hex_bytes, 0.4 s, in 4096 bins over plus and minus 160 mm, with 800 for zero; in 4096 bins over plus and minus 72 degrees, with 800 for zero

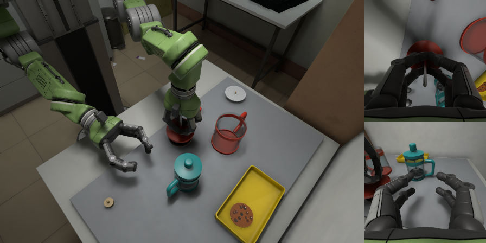R -95 514 254, 82 24 -52, -54 1 -84, 45, tips 18 -31 147, 18 31 146, -18 31 146, -18 -32 146. L 15 520 359, 0 100 0, 91 0 -41, 0, tips 19 10 142, 18 0 141, -18 -2 141, -18 8 142. Base. Camera 600, 3 81 59, 100 -4 0

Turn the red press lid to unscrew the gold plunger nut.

800800800800800800A368008008008008008008008008008008008008028038007FD801D8DF5480087383480075F85B8007598518008A784F800800800
